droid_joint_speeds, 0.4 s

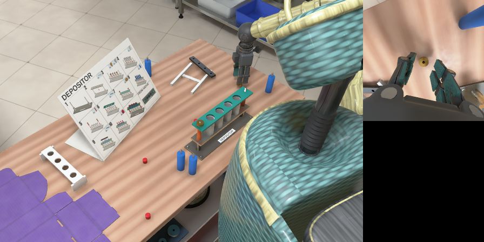R joints 117 44 33 94 -69 -54 -40, 780 -381 53, 0 -1 -100, -96 27 -1, 46. Torso joints 660. Base. Camera -257 457 1106, 62 -32 -72, -45 -90 2

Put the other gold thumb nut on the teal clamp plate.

[-0.10, 0.00, 0.02, -0.03, -0.05, 0.05, 0.00, 0.59, 0.004, 0.000, 0.000, 0.000]
